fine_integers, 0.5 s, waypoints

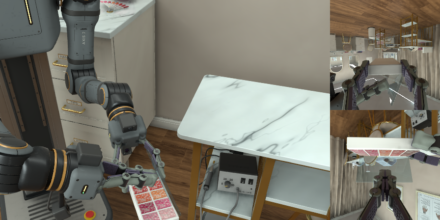R 661 153 455, 10 90 -42, -99 11 0, 0. L 604 168 391, 94 -11 -32, 11 99 0, 64. Camera 1045 -8 881, -74 38 -56, 45 89 1
66058,15277,45453,-14223,15851,9039,0,60383,16808,39134,1027,18906,-794,6398

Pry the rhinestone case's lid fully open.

66588,19601,45555,-14189,15862,8991,16,60402,16799,39164,1042,18888,-799,5248
